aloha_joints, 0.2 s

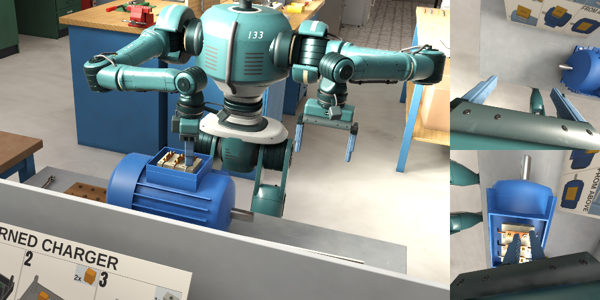R joints 78 17 -78 98 -100 100 149, 422 -12 257, 0 0 -100, 94 34 0, 19. L joints 108 73 -99 119 -81 94 -134, 378 316 325, 0 -1 -100, 0 -100 1, 110. Torso joints 459. Base. Camera 1507 409 850, -86 -26 -44, -31 95 5
[1.891, 1.269, -1.734, 2.074, -1.413, 1.644, -2.338, 1.00, 1.370, 0.292, -1.367, 1.709, -1.745, 1.739, 2.606, 0.17, 0.459, 0.000, 0.000, 0.000]

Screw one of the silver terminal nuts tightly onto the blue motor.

[1.891, 1.269, -1.734, 2.074, -1.413, 1.644, -2.338, 1.00, 1.371, 0.293, -1.369, 1.709, -1.744, 1.738, 2.571, 0.22, 0.459, 0.000, 0.000, 0.000]
